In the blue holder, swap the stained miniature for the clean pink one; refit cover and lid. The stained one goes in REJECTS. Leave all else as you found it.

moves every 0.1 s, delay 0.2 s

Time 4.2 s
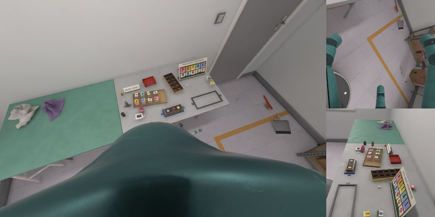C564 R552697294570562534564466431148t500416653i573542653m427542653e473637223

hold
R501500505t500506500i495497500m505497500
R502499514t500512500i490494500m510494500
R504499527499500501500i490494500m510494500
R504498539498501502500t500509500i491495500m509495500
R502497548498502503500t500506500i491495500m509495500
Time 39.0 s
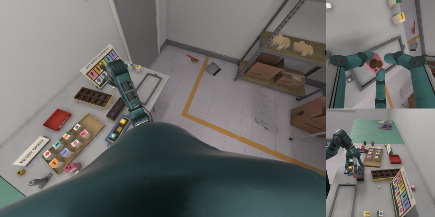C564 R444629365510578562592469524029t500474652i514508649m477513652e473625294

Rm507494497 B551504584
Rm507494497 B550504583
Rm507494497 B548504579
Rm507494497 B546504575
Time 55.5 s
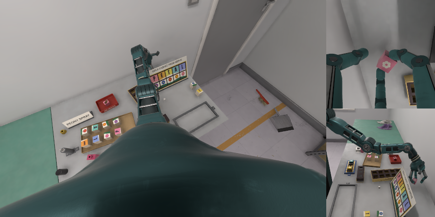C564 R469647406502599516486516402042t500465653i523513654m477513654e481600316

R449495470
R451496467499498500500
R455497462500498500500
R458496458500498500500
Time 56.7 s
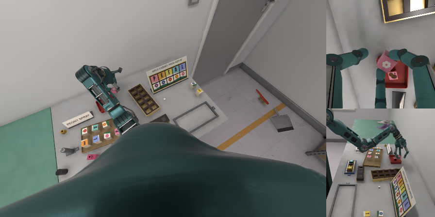C564 R419640354501599516494516401042t500465653i523513654m477513654e457620285

R484499449499498500500
R486499455
R488499463
R491499471
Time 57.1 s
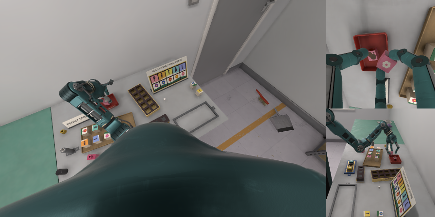C564 R412640332500599516497516401042t500465653i523513654m477513654e455625274

R494499479
R496499486
R498500493
hold
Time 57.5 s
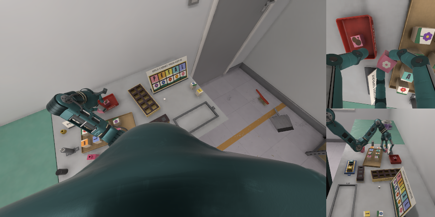C564 R409639321500599516497516401042t500465653i523513654m477513654e454626269

R500500500
hold
R500499500500499500500
B497500495
B492500487
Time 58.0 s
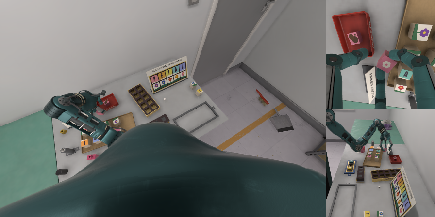C564 R408639319500599515497515401042t500465653i523513654m477513654e453626269

B485500477
R501499499 B479500471
R501499499 B474501464
B469501456
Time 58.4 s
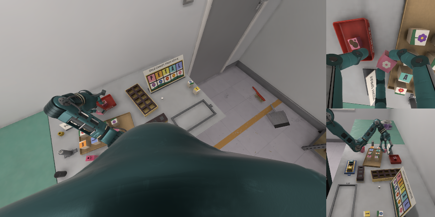C564 R408639319500599515498515401042t500465653i523513654m477513654e455626267

R501500500 B464501449
B459501442
R501499499500501500500 B456502433
B454502426
